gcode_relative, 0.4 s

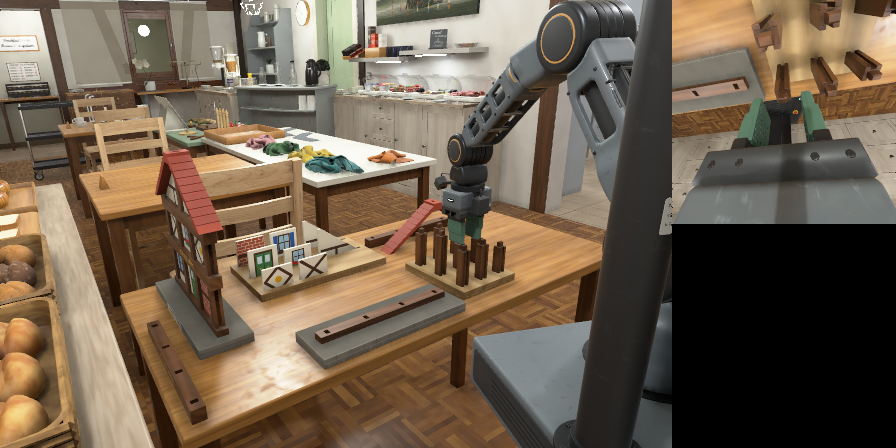R 513 57 142, 0 0 -100, 38 -93 0, 40. Base. Camera -402 496 521, 93 -16 -33, -18 -98 -4

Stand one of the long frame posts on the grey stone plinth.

G91 G1 X-1.2 Y0.7 Z-34.0 A-0.1 B-0.2 C0.0 S40.4
